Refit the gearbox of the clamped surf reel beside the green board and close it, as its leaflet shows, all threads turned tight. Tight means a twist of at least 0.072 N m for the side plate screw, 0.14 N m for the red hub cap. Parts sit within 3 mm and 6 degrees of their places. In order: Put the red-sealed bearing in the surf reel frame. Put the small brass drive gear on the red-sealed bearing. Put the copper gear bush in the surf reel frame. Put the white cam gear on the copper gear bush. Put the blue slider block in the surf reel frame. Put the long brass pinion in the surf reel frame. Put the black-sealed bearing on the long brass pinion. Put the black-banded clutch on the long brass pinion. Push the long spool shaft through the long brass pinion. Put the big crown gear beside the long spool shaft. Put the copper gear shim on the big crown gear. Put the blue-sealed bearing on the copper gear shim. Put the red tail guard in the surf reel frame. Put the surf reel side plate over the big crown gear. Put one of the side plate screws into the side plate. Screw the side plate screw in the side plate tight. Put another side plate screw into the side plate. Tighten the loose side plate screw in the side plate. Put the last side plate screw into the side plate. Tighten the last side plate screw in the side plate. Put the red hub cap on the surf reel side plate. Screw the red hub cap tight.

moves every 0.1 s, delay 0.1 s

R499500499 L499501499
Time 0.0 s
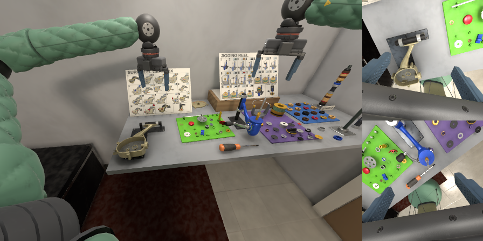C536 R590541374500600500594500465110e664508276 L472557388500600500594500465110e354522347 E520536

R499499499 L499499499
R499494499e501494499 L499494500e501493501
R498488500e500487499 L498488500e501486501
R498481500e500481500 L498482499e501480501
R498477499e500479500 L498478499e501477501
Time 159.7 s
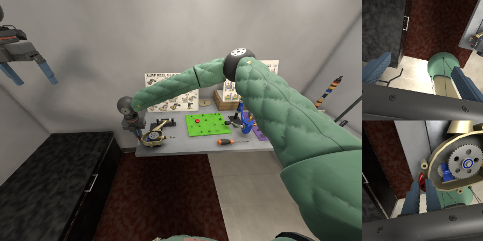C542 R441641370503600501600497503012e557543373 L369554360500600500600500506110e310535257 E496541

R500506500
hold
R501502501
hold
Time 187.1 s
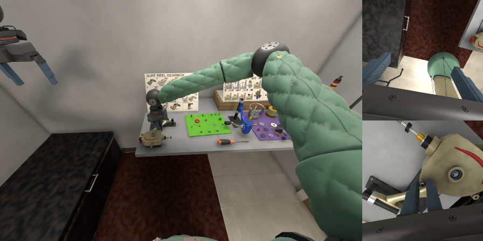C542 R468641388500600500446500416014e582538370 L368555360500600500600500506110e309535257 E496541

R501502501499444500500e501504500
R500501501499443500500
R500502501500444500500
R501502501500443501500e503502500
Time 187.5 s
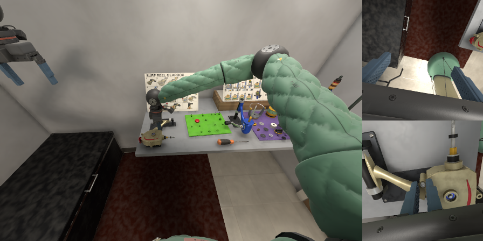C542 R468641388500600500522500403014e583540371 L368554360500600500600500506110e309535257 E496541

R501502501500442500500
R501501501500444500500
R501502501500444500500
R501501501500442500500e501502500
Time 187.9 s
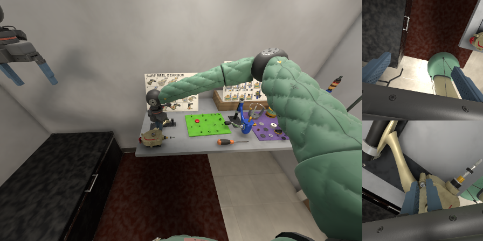C542 R468641388500600500586500450014e584542371 L368554360500600500600500506110e309535257 E496541

R501502501500444500500
R501502501499443500500
R501502501499443500500e501501500
R501502501500443500500
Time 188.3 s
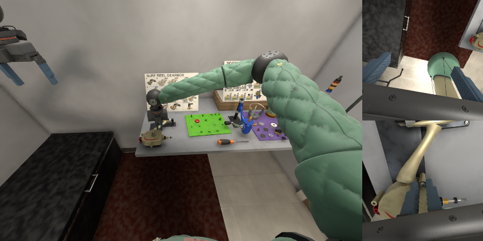C542 R468641388500600500596500529014e585544371 L368554360500600500600500506110e309535257 E496541

R500501501500444500500
R501502501500444500500
R501501501500452500500e500500500
R501502501500472500500
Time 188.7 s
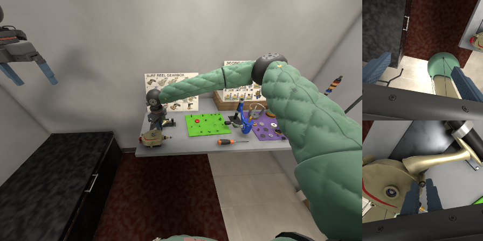C542 R468641388500600500547500588014e586546371 L368554360500600500600500506110e309535257 E496541

R500501501500491500500
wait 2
R501502501
R501502501500501500486
R501502501500518500500
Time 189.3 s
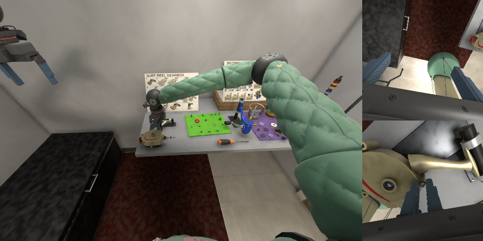C542 R468641388500600500533500594014e586546371 L368554360500600500600500506110e309535257 E496541

R501502501500540500500
R501502501500553500500e497494500
R501502501500556500500
R501502501500556500500
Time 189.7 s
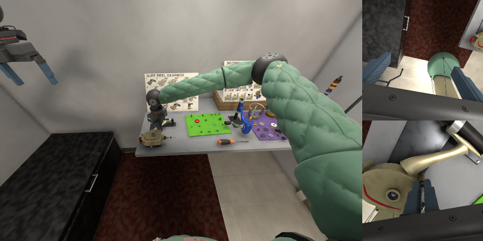C542 R468641388500600500572500570007e586545371 L368554360500600500600500506110e309535257 E496541

R501502501500557500500e497495500
R501502501500557500500
R501502501500557500500e496493500
R501502501500557500500
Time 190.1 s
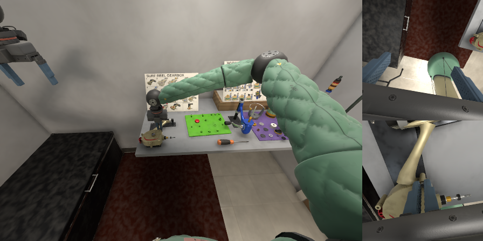C542 R468641388500600500600500497007e585544371 L368555360500600500600500506110e309535257 E496541

R501502501500558500500e498491499
R501502501500557500500
R501502501500556500500
R501502501500557500500e497493500
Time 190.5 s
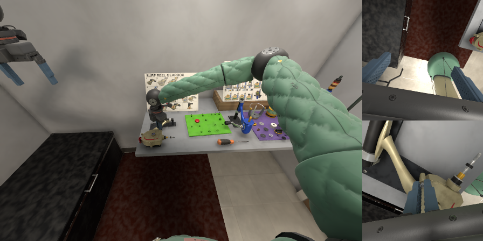C542 R468641388500600500566500425007e584541371 L368554360500600500600500506110e309535257 E496541

R501502501500557500500
R501502501500557500500
R501502501500557500500e496490499
R501502501500556500500
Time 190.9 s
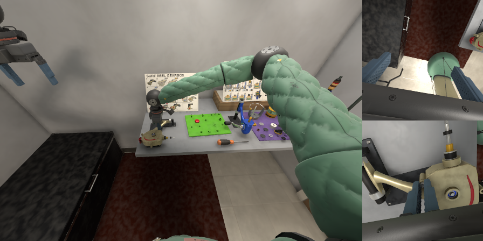C542 R468642388500600500491500400007e584540371 L368555360500600500600500506110e309535257 E496541

R501502501500556500500
R501502501500558500500
R501502501500556500500e495489499
R501502501500556500500
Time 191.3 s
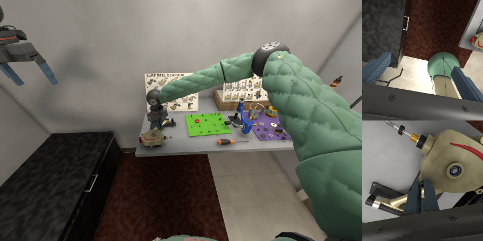C542 R468641388500600500421500438007e583537370 L368554360500600500600500506110e309535257 E496541

R501502501500558500500
R501502501500556500500
R501502501500556500500e492489499
R501502501499557500500
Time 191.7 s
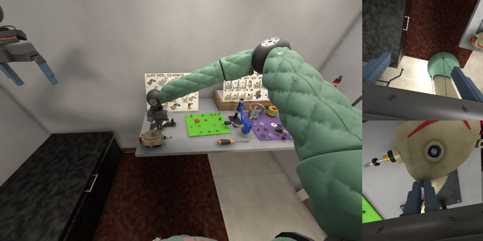C542 R468641388500600500401500513007e581534370 L368554360500600500600500506110e309535257 E496541

R501502501499557500500e493486498
R501502501500557500500
R501502501500557500500
R501502501500544500510
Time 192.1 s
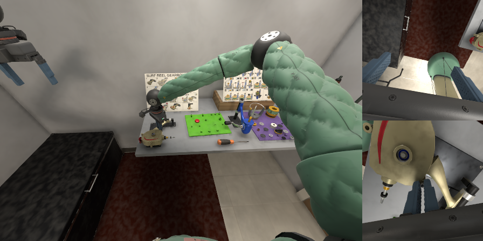C542 R468641388500600500441500581007e579529370 L368554360500600500600500506110e309535257 E496541

R501502501500503500507
R501502501500465500500
R501502501500446500500e504506501
R500501501500444500500
